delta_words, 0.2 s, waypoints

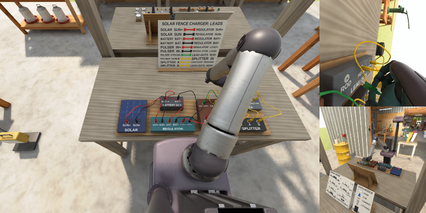R 465 689 413, 40 62 -68, 86 0 51, 0, tips 18 36 105, 18 57 108, 6 45 62, -10 43 56, -22 42 50. Base. Head 0 62. Camera 1642, 0 88 47, 100 0 0

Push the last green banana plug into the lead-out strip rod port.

R right 3 down 21 near 5 close 1t503520488i506478480m500500500r500500500l500500500
